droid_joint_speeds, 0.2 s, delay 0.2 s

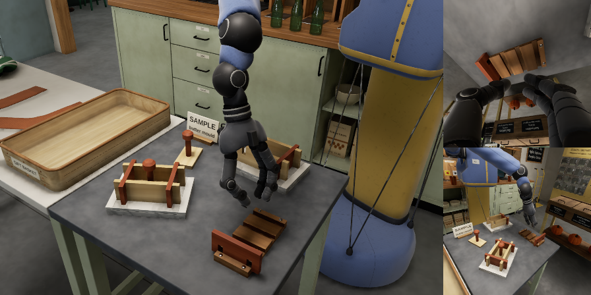R joints 103 5 -125 70 -38 27 -5, 933 169 933, 4 37 -93, -99 12 1, 24, tips 0 -24 176, 15 23 178, -15 23 178. Torso joints 721. Camera 1431 639 1493, -55 -64 -54, -76 64 1

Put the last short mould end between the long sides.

[-0.21, -0.42, -0.23, -0.97, -0.10, 0.72, -0.88, 0.84, 0.000, 0.000, 0.000, 0.000, 0.000, 0.000, 0.000, 0.000, 0.000, -0.004]
